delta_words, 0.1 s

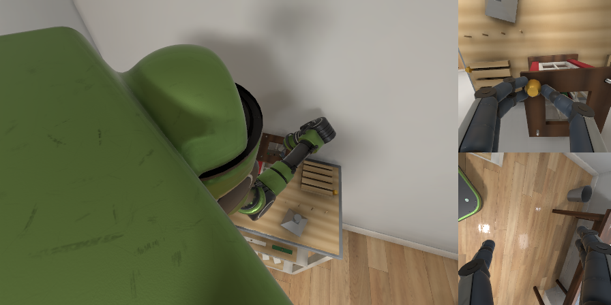R 404 887 -250, 43 90 2, 90 -43 3, 126, tips 0 -75 146, 12 74 147, -12 74 147. L 266 787 518, 3 100 -1, -90 4 43, 18, tips 0 17 145, 12 -19 146, -12 -16 145. Base. Head 68 55. Camera 998, 0 82 58, 100 0 0

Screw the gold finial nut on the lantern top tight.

R right 0i500500500m500500500 L left 1 up 1 away 1 cw 17 close 15t500493498i500505499m500503499 B500500500
